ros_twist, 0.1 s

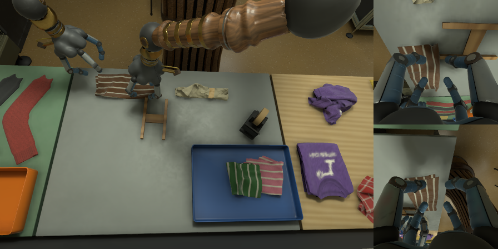R 268 -462 84, -1 30 -95, -73 65 21, 71, tips 0 -46 179, 45 0 179, 0 45 179, -46 0 179. L 368 -242 70, 1 -23 -97, 72 68 -15, 72, tips 0 45 179, 46 0 179, 0 -46 179, -46 0 179. Base. Camera 824 -112 800, -37 7 -93, 1 100 7

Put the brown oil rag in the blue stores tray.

right_twist: {linear: {x: -0.053, y: -0.016, z: 0.006}, angular: {x: -0.16, y: -0.09, z: -0.11}}
right_gripper: {position: 0.071}
right_thumb: {thumb_x: 0.000, thumb_y: 0.000, thumb_z: 0.000}
right_index: {index_x: 0.000, index_y: 0.000, index_z: 0.000}
right_middle: {middle_x: 0.000, middle_y: 0.000, middle_z: 0.000}
right_ring: {ring_x: 0.000, ring_y: 0.000, ring_z: 0.000}
left_twist: {linear: {x: 0.061, y: -0.099, z: -0.004}, angular: {x: 0.21, y: -0.14, z: -0.03}}
left_gripper: {position: 0.072}
left_thumb: {thumb_x: 0.000, thumb_y: 0.000, thumb_z: 0.000}
left_index: {index_x: 0.000, index_y: 0.000, index_z: 0.000}
left_middle: {middle_x: 0.000, middle_y: 0.000, middle_z: 0.000}
left_ring: {ring_x: 0.000, ring_y: 0.000, ring_z: 0.000}
cmd_vel: {linear: {x: 0.000, y: 0.000}, angular: {z: 0.00}}
